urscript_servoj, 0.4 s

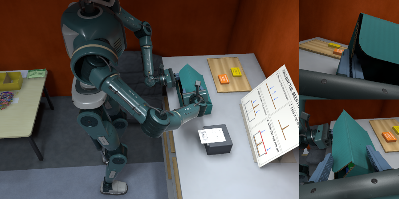R joints 69 47 -101 86 -18 37 -116, 479 -77 958, 7 92 -40, 98 1 20, 72. L joints 44 21 -110 84 -54 -96 -55, 483 97 900, 99 9 14, 8 -100 4, 2. Torso joints 489. Base. Camera 202 -1046 1972, 4 67 -74, 100 -6 0
servoj([1.2049, 0.8122, -1.7620, 1.5078, -0.3215, 0.6474, -2.0227]) # right
rq_move(89) # right
servoj([0.7687, 0.3629, -1.9255, 1.4737, -0.9359, -1.6748, -0.9586]) # left
rq_move(250) # left
set_torso([0.489])
set_base([0.000, 0.000, 0.0000])

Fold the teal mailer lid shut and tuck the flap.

servoj([1.1998, 0.8128, -1.7573, 1.5078, -0.3225, 0.6386, -2.0316]) # right
rq_move(110) # right
servoj([0.7691, 0.3635, -1.9250, 1.4764, -0.9346, -1.6730, -0.9587]) # left
rq_move(247) # left
